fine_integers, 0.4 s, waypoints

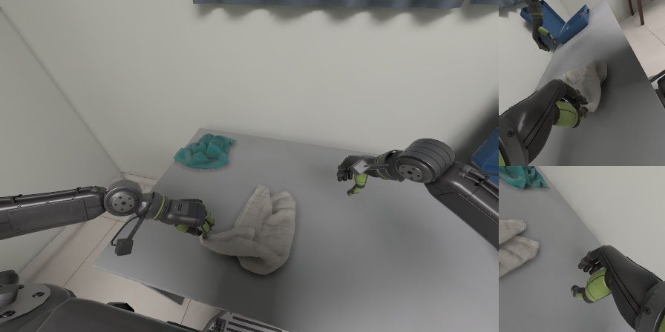R 501 -192 912, 0 1 -100, 95 32 0, 39, tips 15 20 124, 21 74 125, 4 74 125, -12 74 122, -28 76 109. L 296 202 835, 5 -15 -99, -33 93 -15, 0, tips 16 -45 122, 24 -57 126, 4 -56 124, -12 -51 122, -28 -53 109. Base. Head 13 45. Camera 100 18 1339, 69 15 -71, 22 -98 0
50114,-19219,91237,-18261,-25474,-62,3853,1504,2037,12430,2055,7370,12530,411,7410,12524,-1227,7404,12170,-2781,7632,10932,29606,20172,83469,-5262,30639,-2379,0,1592,-4514,12210,2381,-5679,12573,438,-5561,12438,-1206,-5074,12205,-2800,-5254,10946,0,0,0,2183,7877

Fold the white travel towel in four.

50445,-16757,90387,-17443,-26092,-123,3671,1504,2137,12430,2155,7370,12530,437,7333,12525,-1227,7304,12170,-2738,7468,10932,29464,21854,82141,-5339,30714,-2127,0,1592,-4513,12111,2081,-5379,12373,437,-5661,12438,-1306,-5774,12205,-2800,-5854,10946,1,-3,0,2155,7884
